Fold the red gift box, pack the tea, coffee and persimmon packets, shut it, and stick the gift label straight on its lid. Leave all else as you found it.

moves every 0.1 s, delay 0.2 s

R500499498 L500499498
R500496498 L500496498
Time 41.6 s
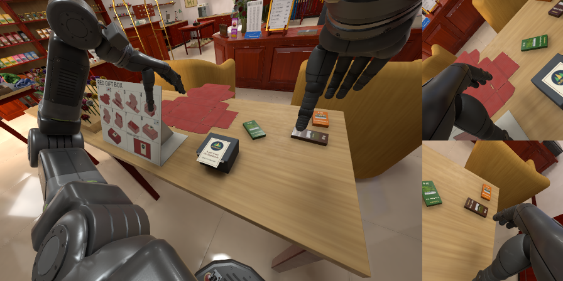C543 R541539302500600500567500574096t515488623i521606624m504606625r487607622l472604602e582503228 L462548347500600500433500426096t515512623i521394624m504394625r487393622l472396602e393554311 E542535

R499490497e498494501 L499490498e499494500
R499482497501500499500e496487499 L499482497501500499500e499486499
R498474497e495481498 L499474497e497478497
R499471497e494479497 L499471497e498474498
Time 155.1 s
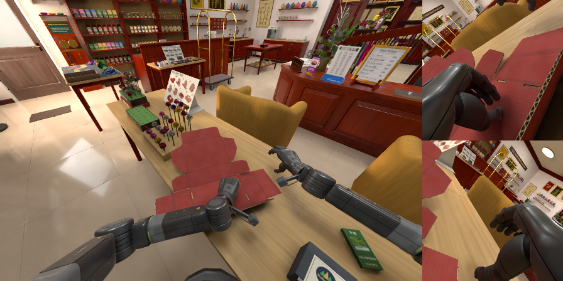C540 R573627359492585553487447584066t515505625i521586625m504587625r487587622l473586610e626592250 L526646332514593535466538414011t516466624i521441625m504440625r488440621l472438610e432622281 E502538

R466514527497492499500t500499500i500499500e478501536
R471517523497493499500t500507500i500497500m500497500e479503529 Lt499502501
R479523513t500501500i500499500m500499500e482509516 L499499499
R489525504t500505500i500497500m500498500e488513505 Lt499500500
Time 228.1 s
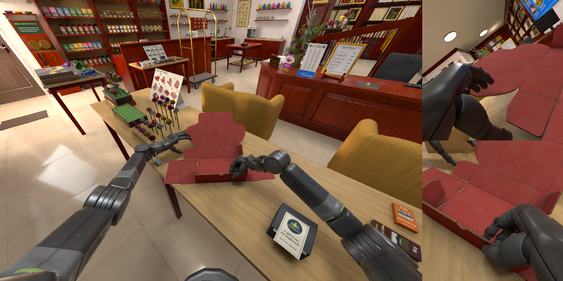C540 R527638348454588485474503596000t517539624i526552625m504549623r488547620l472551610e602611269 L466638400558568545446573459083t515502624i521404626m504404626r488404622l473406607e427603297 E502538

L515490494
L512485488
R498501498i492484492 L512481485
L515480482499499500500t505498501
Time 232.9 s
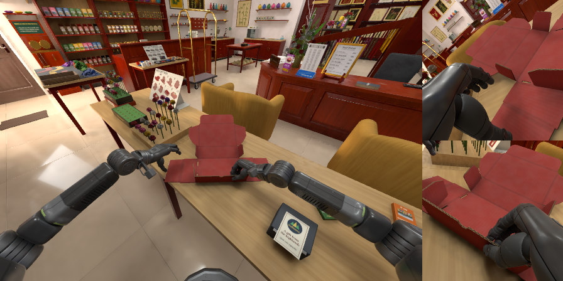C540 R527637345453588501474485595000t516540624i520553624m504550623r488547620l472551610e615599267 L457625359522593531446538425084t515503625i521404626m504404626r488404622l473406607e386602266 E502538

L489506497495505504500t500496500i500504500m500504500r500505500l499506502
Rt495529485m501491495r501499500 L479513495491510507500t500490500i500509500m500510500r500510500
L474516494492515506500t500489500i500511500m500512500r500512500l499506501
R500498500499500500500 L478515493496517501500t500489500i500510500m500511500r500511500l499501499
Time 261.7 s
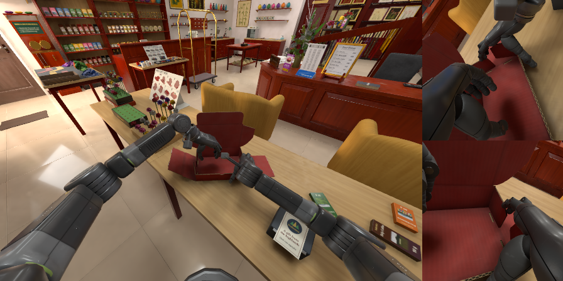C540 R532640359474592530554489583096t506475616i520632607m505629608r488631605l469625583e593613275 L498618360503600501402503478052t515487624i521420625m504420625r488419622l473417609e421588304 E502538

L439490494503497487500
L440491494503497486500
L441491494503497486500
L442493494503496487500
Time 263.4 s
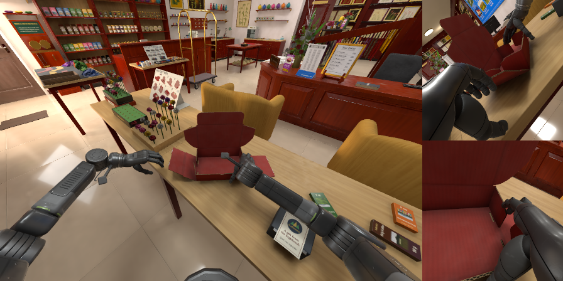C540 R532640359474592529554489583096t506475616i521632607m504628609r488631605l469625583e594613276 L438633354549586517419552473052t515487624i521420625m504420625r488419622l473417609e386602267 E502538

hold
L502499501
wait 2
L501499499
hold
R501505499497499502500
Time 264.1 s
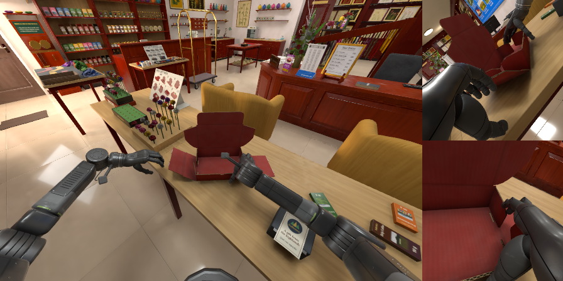C540 R532640359474592529554489583096t506475616i521632607m504628609r488631605l469625583e593613276 L438633355549586517419552473052t515487624i521420625m504420625r488419622l473417609e387602267 E502538

R501506499496500502500
R499506500495503502500
R497505502494507501500
R495504504494509501500i496494504
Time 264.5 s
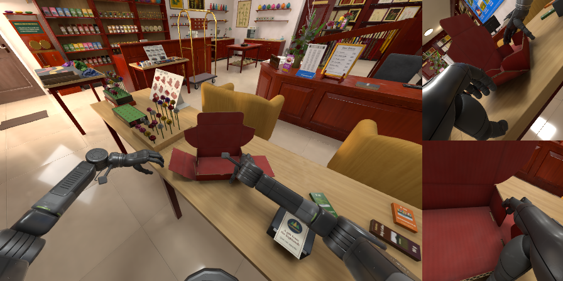C540 R532641359473592529555490583096t506474616i522633606m504629609r488631605l469625583e594613276 L438632355549586517419552473052t515487624i521420625m504420625r488419622l473417609e386602267 E502538

R495504504494509500500
R497504503495506501500t501500500i495493505
hold
hold
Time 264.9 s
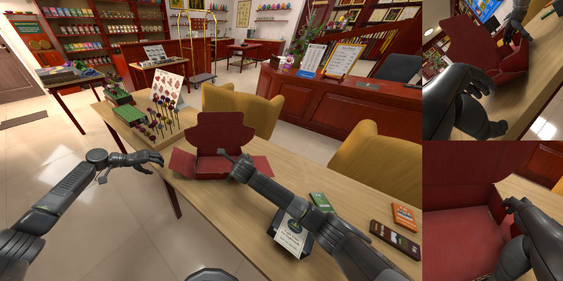C540 R530640360477593528563492577096t506475616i522633606m504629609r488631605l469625583e588613279 L438633354549586517419552473052t515487624i521420625m504420625r488419622l473417609e387602267 E502538

Ri495493505
hold
L504503508500503499500t500505500i500494500m500494500r500495500l500497501
L512509522500510496500l500498501
L522510532501515494500l500498500
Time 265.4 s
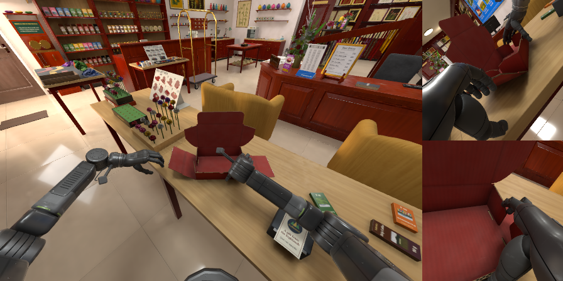C540 R530640360477593528564493577096t507474616i522633606m504629609r488631605l469625583e587613279 L438633354549586517419551473052t515487624i521420625m504420625r488419622l473417609e387602267 E502538

L534502533501516493500l500497499
L541491527502514492500
Ri498494504 L548483519501511491500
Ri500494505r499498501 L553479513501509492500
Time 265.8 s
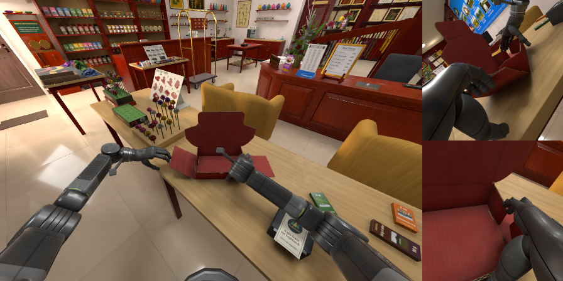C540 R531640360477593528564493576096t507474616i520633606m504629609r488632604l469625583e587613279 L445635364557581509420558487062t515491624i521415625m504415625r488414622l473414609e401601285 E502538

Ri500494504 L554478509500506493500m500500501
L553480506501504494500e522499510
R500505499 L548489503500501498500e515503504
Ri499493505r498499501 L545496501500501503500e512503502
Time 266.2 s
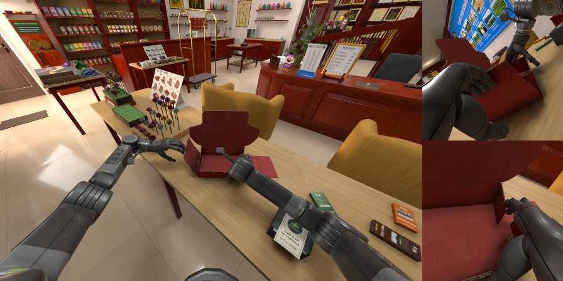C540 R530640360477593528564493576096t507475616i520633607m504627609r488632603l469625583e587613279 L465627370568574502426568498062t515492624i521414625m504415625r488414622l473412609e417598297 E502538

Rr500500501 L538504500500500509500m500497500
Ri500491507 L531510500500500514500m500496500
L524516500500500518500
Ri498496503 L518519500500500520500m500496500
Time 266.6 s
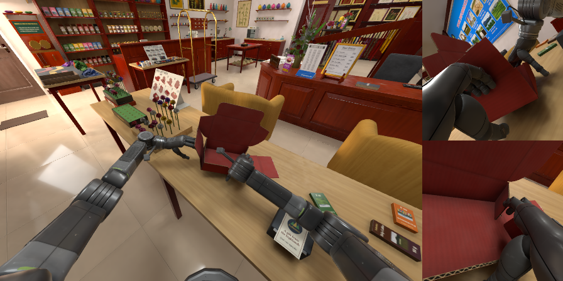C540 R531640360478593528564493576096t507475616i520635604m504627609r487631604l469625583e587613279 L481625371567575501425567499061t515492624i521415625m504417625r488414622l473412609e422598298 E502538

L509521499500500520500m500499500
R499499499499500501500 L504520498500500517500
L500512498500500510500
hold
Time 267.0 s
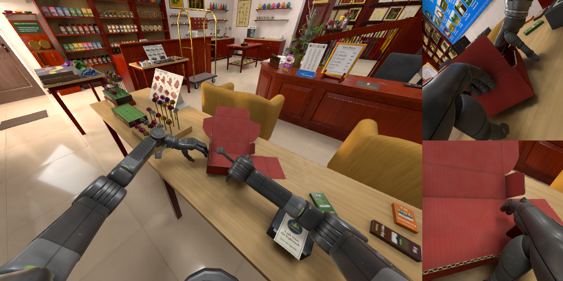C540 R530642359477594526564495577096t507475616i518627611m504627609r488631605l469626582e586613279 L487633370546589501411546499062t515492624i521414625m504415625r488414622l473412609e424597299 E502538

R500499499
Lm500501500
L500499499
hold
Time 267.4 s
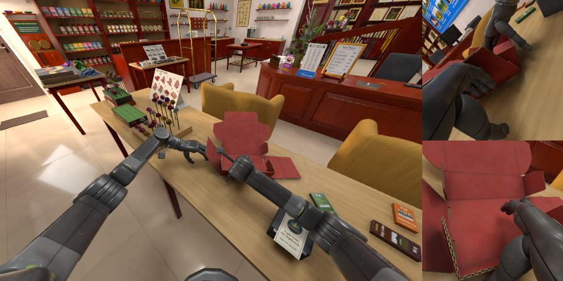C540 R530642359476594525564496577096t507475616i518627611m504627609r488631605l469625583e586613279 L487636370538593500407538499063t515492624i521414625m504414625r488414622l473412609e424596300 E502538

hold
hold
hold
R500480499 L485498492t500498500i500502500m500502500r500502500l500503500
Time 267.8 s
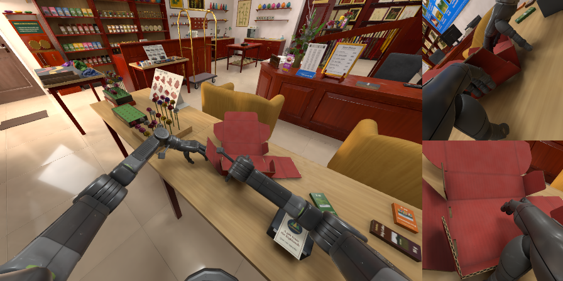C540 R530642359476594525564496577096t507475616i518627611m504627609r488631605l469625583e586613279 L487636370538593501407538499062t515492624i521414625m504415625r488414622l473412609e424596300 E502538

R501461500e502487513 L470497485t500492500i500508500m500508500r500508500l500509500
R505448503499499500500e504480518 L458496480500499500500t500488500i500512500m500512500r500512500l500513500
R512453506496497499500e506477518 L461493479500497500500t500489500i500512500m500512500r500512500l500513500
R527464516491495498500e511474515 L475487475500491501500t500490500i500507500m500506500r500505500l500506500
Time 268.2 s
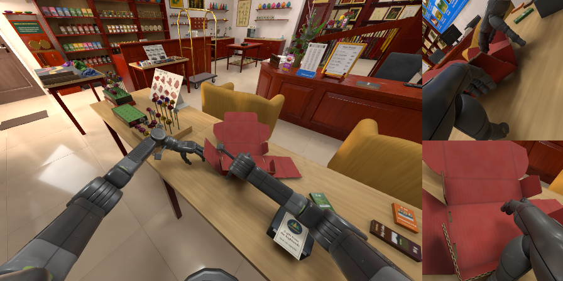C540 R530635359476594525564496576096t507475616i518627611m504627609r488631605l469625583e586611281 L481636368537593501407537499057t515489624i521417625m504417626r488417622l473416609e418598297 E502538

R541478524487493497500 L493481470499485501500t500497500i500505500m500505500r500505500l500504500
R551485530485491496500 L507476466499481501500t500497500i500503500e457499464
R553487531485490496500 L512474466499480501500l500501500
R553486532484490496500 L514473466500479501500t501491498i500505499m500503499
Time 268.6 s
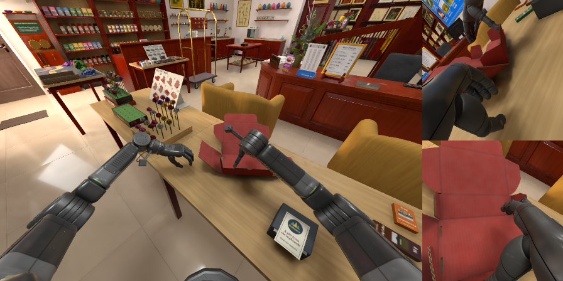C540 R540621364477596514560503580096t507475616i518627611m504627609r488631605l469625583e591602287 L471632359536593505408537488034t515477624i521429625m504429626r488428622l473427609e403600286 E502538

R550488530485491496500 L515475467499479501500t500499500i500501500m500501500
R534491520490494497500 L518477472498479500500
R515496508 L522480480495480498500m500499500
R502499500 L526485491493480496500i500499500
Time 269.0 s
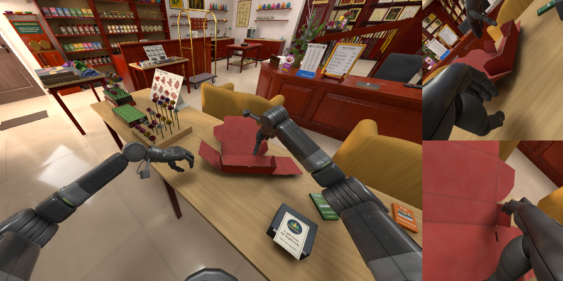C540 R560617376482598489549518585096t507475616i518627611m504627609r488631605l469625583e593589293 L475623347531594514414534462025t515472624i521433625m504432625r488430622l473429609e388597275 E502538

L529489499491481495500
L530492505490481494500
L530493507489482494500
L530494506489482495500
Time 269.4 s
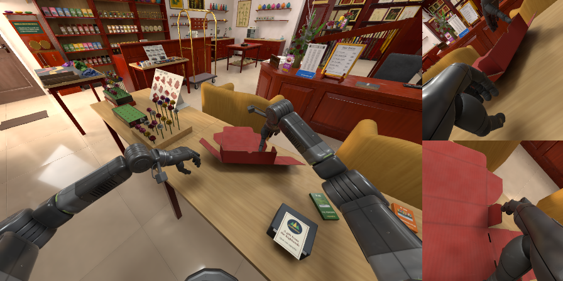C540 R564616378483598486547521586096t507475616i518627611m504627609r488631605l469625583e592586295 L485617342531594514429533438029t515475624i521432625m504431625r488430622l473429609e390598277 E502538

L531494506490482495500
L532494506490481494500
L534496506491482493500
L541505505495485492500
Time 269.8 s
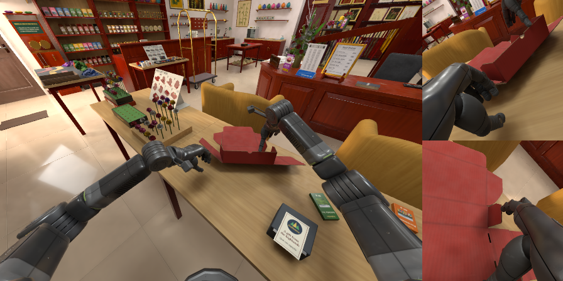C540 R564616378483598486547521586096t507474616i518627611m504627609r488631605l469625583e592586295 L497615344535593508448527419029t515475624i521431625m504431625r488430622l473429609e403604283 E502538

R500499499 L550515504499487491500
L555522502503490490500
L554523502506492491500
L536517500505495494500
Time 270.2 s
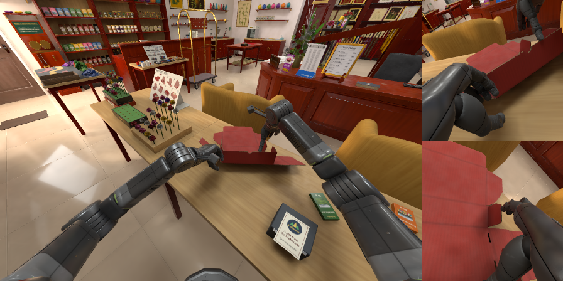C540 R564616378484598486547521586096t507474616i518627611m504627609r488631605l469625583e592586295 L513616347543590509470524408029t515475624i521431625m504431625r488430622l473428609e420612287 E502538

L516507499
L501500499501500499500
hold
hold
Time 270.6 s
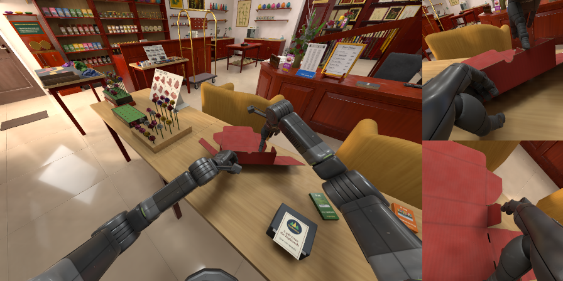C540 R563616378483598486547521586096t507474616i518627611m504627609r488631605l469625583e592586295 L528623348550585517480530407029t515475624i521431625m504431625r488430622l473428609e433620283 E502538

hold
hold
R500499498 L498500499
hold
R500499499
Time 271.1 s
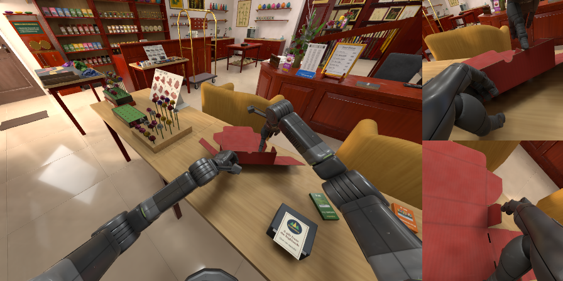C540 R564616378483598486547521586096t507474616i518627611m504627609r488631605l469625583e592586295 L528623348550585517480531407029t515475624i521431625m504431625r488430622l473428609e433620283 E502538

hold
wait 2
Rt509496499i508508494m500496505r496500502l492500500
Rt510494497i508511491
Rt508495498i507511491m500498504r496501501
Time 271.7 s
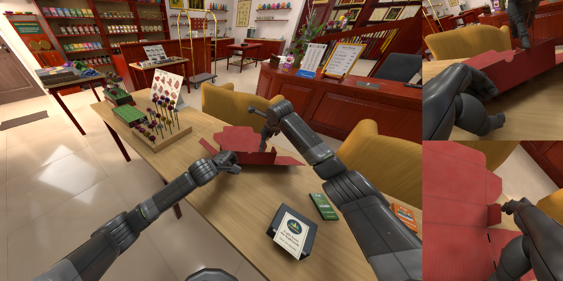C540 R564616378483598486547521586096t507474616i518627611m504627609r488631605l469625583e592587294 L528623348550585517479531407029t515475624i521431625m504431625r488430622l473428609e433620283 E502538

Ri503508492m500502501r499503499
Ri501505495m500504500r499504498
Ri501504496m500504500r500504498
Ri500502499m500504500r500504498
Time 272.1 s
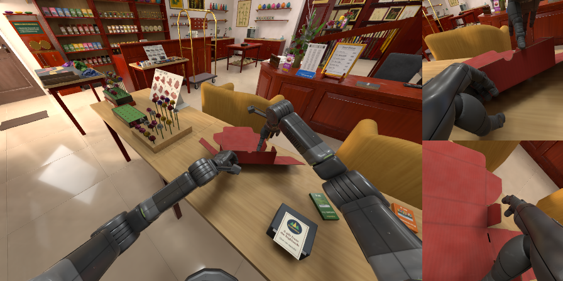C540 R564616378483598486547521586096t517470615i526639601m504625614r483633606l461625583e592587294 L528623348550585517479531407029t515475624i521431625m504431625r488430622l473428609e433620283 E502538

Ri500502499m500504500r500504497
Rm500504499r500504497
Rm500505499r499504497
Ri500500499m500505499
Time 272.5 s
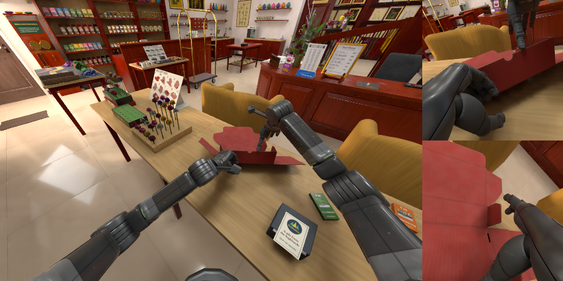C540 R564616378483598486547521586096t517470615i527644597m504631614r483639602l461625583e592587294 L528623348550585517479531407029t515475624i521431625m504431625r488430622l473428609e433620283 E502538

Ri500501499m500504499r499503497
Ri500500499m500505498r500503497
R499498498i500499501m500505498 L498499498
R498498496i500499501m500505498r500501499 L497499496 B502499500
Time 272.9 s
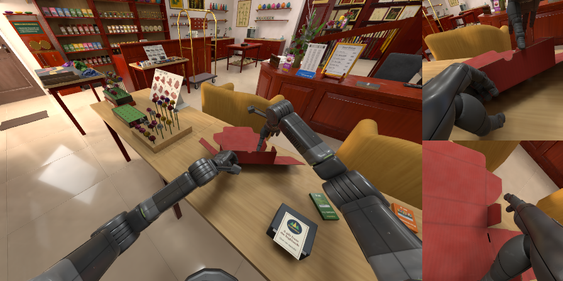C540 R564616378483598486547521586096t517470615i527645596m504637612r482643599l461625583e592587294 L528623348550585517479531407029t515475624i521431625m504431625r488430622l473428609e433620283 E502538

R496498494m500505497 L496499494 B505497500
R494499492m500505497 L495499492e493501499 B507495500
R493500491m500505497 L494499491 B509494500
R493500488m500504497 L492499488 B511493500
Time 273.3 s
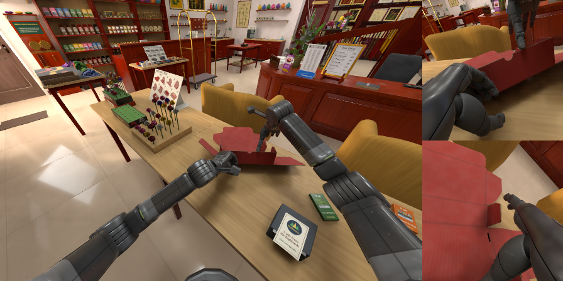C540 R563616377484598486547520586096t517470615i527644597m504644609r482645597l461625583e593587294 L527623347550585517480531407029t515475624i521431625m504431625r488430622l473428609e432620282 E502538

R491498486m500504496 L491498486 B513493500
R490499485m500505496 L490500486 B513492500
R490498485 L490499485 B513492500
R491498486m500502498 L491499486 B513492500
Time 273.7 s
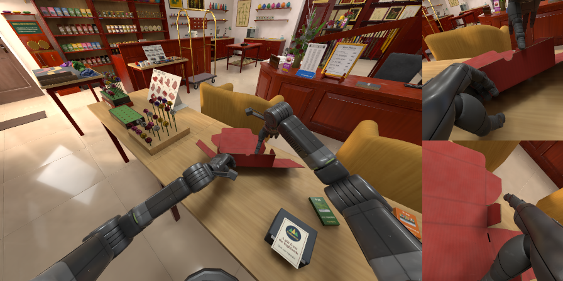C540 R560616372483598486547520586096t517470615i527644597m504650605r482645597l461625583e593589292 L524623342550585517480531407029t515475624i521431625m504431625r488430622l473428609e428621280 E502538

R491498486 L491499486 B513492500
R491499488 L492499488 B511493500
R493499490 L493499489 B509494500
R494499491e502499499 L494499491 B507496500
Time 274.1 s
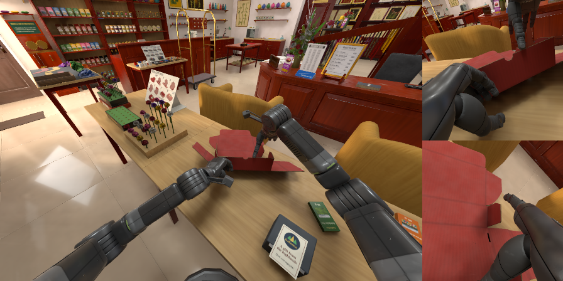C540 R556615367483598486548520586096t517470615i527644597m504653602r482645597l461625583e594591290 L520623337550585517480531407029t515475624i521431625m504431625r488430622l473428609e424622277 E502538

R495498493 L495498493 B506497500
hold
R498499498
hold
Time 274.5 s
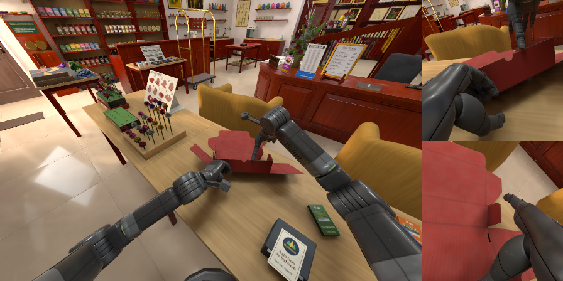C540 R555616364484598486548520586096t517470615i527644597m504653602r482645597l461625583e595591290 L518623334550585517480531407029t515475624i521431625m504431625r488430622l473428609e422623275 E502538

L499499498
hold
hold
hold
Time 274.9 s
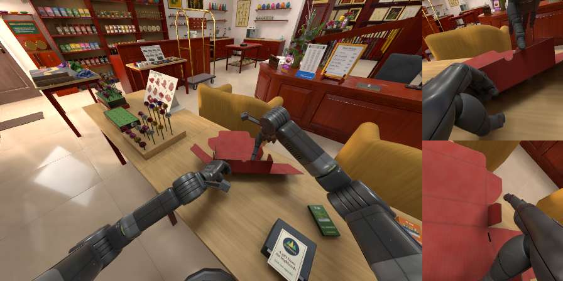C540 R555616364483598486547520586096t517470615i527644597m504653602r482645597l461625583e595592290 L518623334550585517479531407029t515475624i521431625m504431625r488430622l473428609e422623275 E502538

R500486497501500501500
R502476495503500504500 L500496499
R505477498507499509500 L500483499497500500500
R508489502511499512500 L501468501494499501500
R509497506513499515500 L502458503492499501500
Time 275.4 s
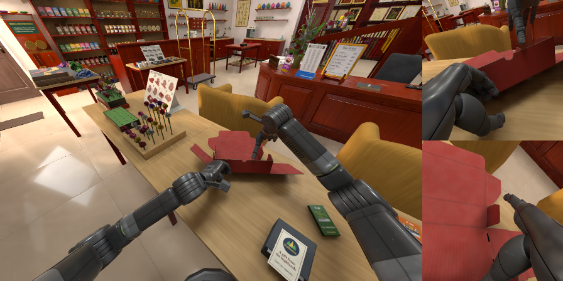C540 R555611363481597487547520586096t517470615i527644597m504653602r482645597l461625583e596591290 L518623334550585517479530407029t515475624i521431625m504431625r488430622l473428609e422623275 E502538

R510498507513499515500 L503459505491499502500
R510498506513499516500 L503466512489499502500
R509497505513499516500 L503476519487498503500e519473531
R508498506513500516500 L503487526485498503500e514470530
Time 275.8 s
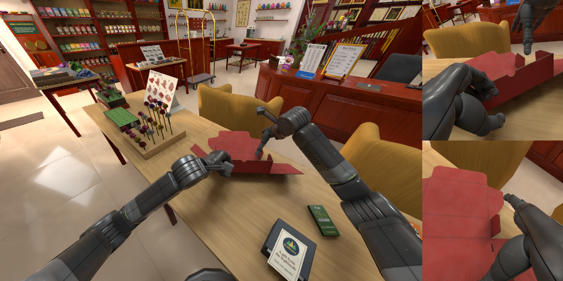C540 R557609366464593502543514589096t517470615i527644597m504653602r482645597l461625583e603595283 L519609335549587509480521404029t515475624i521431625m504431625r488430622l473428609e428617285 E502538

R508498506512500514500 L503493530484498503500e510467529
R505498504508500510500 L504497532483498502500e513470524
R502498501504500504500 L504498530485498502500
R499498499 L502498519490499501500
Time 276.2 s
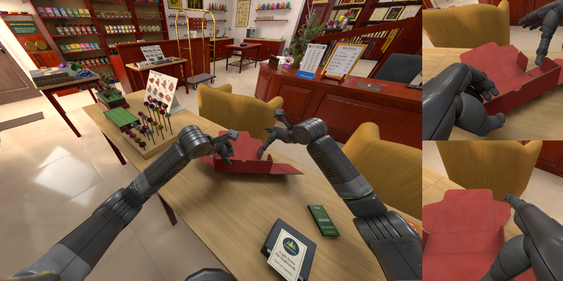C540 R560608369446582517539507592096t517470615i527644597m504653602r482645597l461625583e607601274 L520603344545589493482501402029t515475624i521431625m504431625r488430622l473428609e434606297 E502538

hold
hold
hold
hold
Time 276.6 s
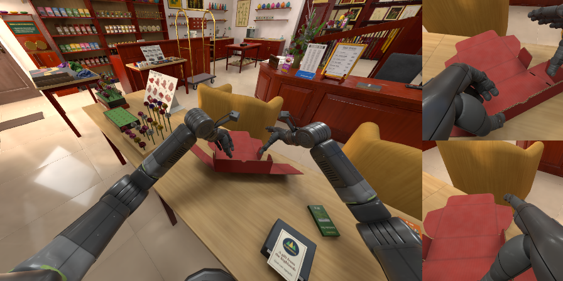C540 R561608370443580520539506592096t517470615i527644597m504653602r482645597l461625583e608602272 L522603351543588480483486402029t515475624i521431625m504431625r488430622l473428609e438599301 E502538

hold
Rt499505503i497485514m500483514r504477517l507491510
Rt498504501i495481516m500468516r505480514l510493508
Rt498498497i495484512m500475508r504486507l508498503 L499499499
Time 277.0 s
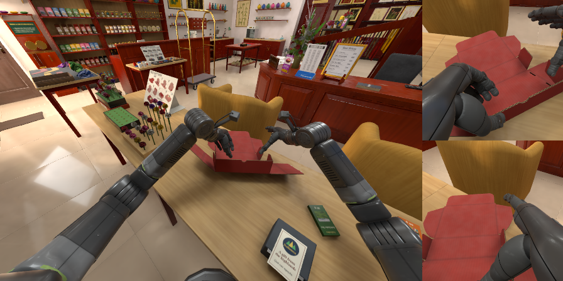C540 R561608370443580520539506592096t517470615i527644597m504653602r482645597l461625583e608602272 L522603351544588480483486402029t515475624i521431625m504431625r488430622l473428609e439599301 E502538

Rt499491490i497501497m500495494r502503495l502506493
Rt498491491i499504495m500504493r501503495
Rt499494493i500503496m500505494r500504495l499504495
Rt500497497m500501498
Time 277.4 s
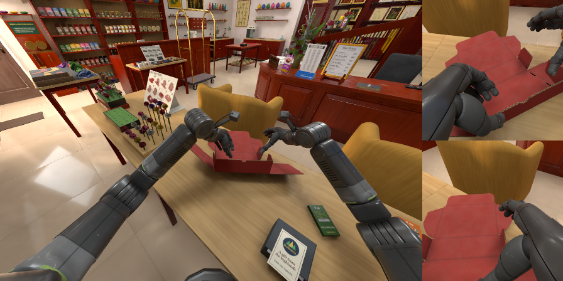C540 R561608370443580520539506592096t515470613i521626611m504626614r487627609l470621588e608602272 L522603351544588480483486402029t515475624i521431625m504431625r488430622l473428609e439599301 E502538

hold
hold
L501507498
L503516496
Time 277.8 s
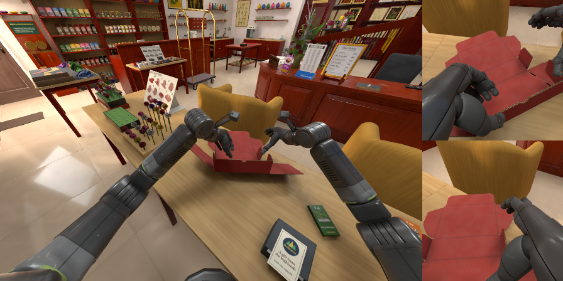C540 R561608370443580520539506592096t515464606i521629607m504630608r487630604l469625583e608602272 L522603351544588480483486402029t515475624i521431625m504431625r488430622l473428609e439599301 E502538

L504523494
L504522494
L503522495
L503520495
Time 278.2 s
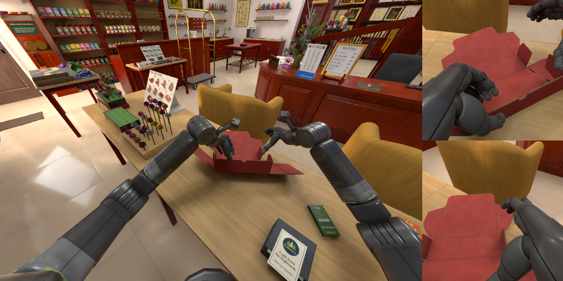C540 R561608370443580520539506592096t515464606i521629607m504630608r487631604l469625583e608602272 L523610350543588480483486402029t515475624i521431625m504431625r488430622l473428609e439602300 E502538

L502514496
hold
hold
hold
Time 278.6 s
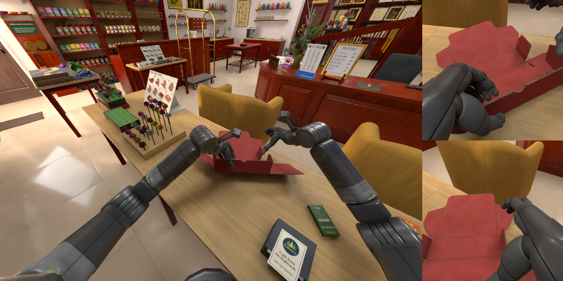C540 R561608370443580520539506592096t515464606i521629607m504630608r487631604l469625583e608602272 L525617349544588480483486402029t515475624i521431625m504431625r488430622l473428609e438606297 E502538

Lt500495500i500505500m500505500r500505500l500505500
hold
Lt500495500i500505500m500505500r500505500l500505500
Lt500495500i500505500m500505500r500505500l500505500
Lt500496500i500505500m500505500r500505500l500505500
Lt500495500i500505500m500505500r500505500l500505500
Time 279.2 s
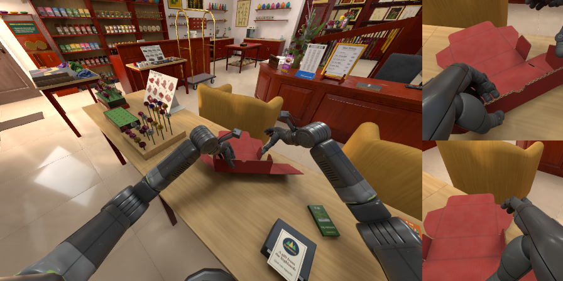C540 R561608370443580520539506592096t515464606i521629607m504630608r487631604l469625583e608602272 L525617349544588480484486402020t515471624i521436625m504436625r488435622l473433609e439606297 E502538

Lt500495500i500505500m500505500r500505500l500505500
Lt500495500i500505500m500505500r500505500l500505500
Lt500495500i500505500m500505500r500505500l500505500
Lt500495500i500506500m500505500r500506500l500505500
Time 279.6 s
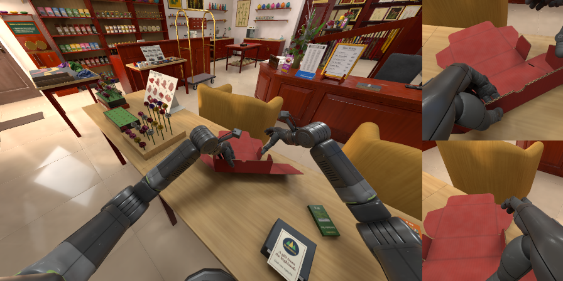C540 R561608370443580520539506592096t515464606i521629607m504630608r487631604l469625583e608602272 L525617349544588480484486402009t515465625i521442625m504442625r488441622l473439609e439606297 E502538

Lm500504500l500504500
Lt501488495i499506497m500502498r500505500l500505500
Lt503475489i499512494m500504497
Lt504467482i498517491m501507495
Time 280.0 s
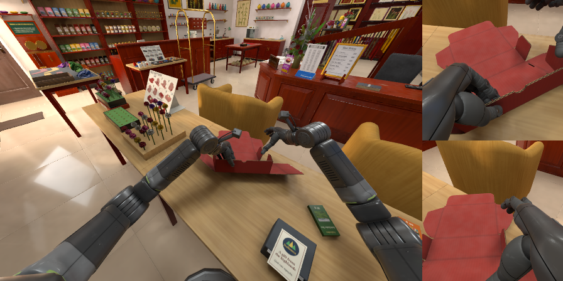C540 R561608370443580520539506592096t515464606i521629607m504630608r487631604l469625583e608602272 L525617349544588480484486402000t515462625i521446626m504447626r488448622l472446609e439606297 E502538

Lt504469484r501506497
Lt503469484i496519491m501508496r501507496l500501500
L499499499
Lm500507497r501506497
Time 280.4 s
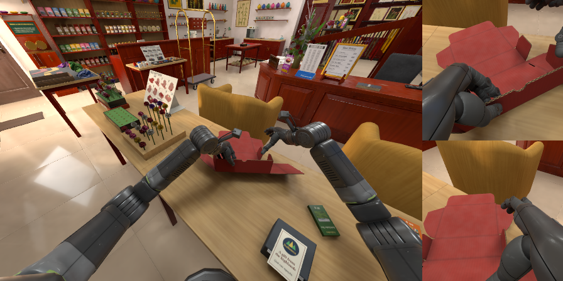C540 R561608370443580520539506592096t515464606i521629607m504630608r487631604l469625583e608602272 L525617349543588480484486402000t517459624i526447625m505448624r487449623l473449609e439606297 E502538

hold
hold
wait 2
L499505495502499500500
L498514489504499500500
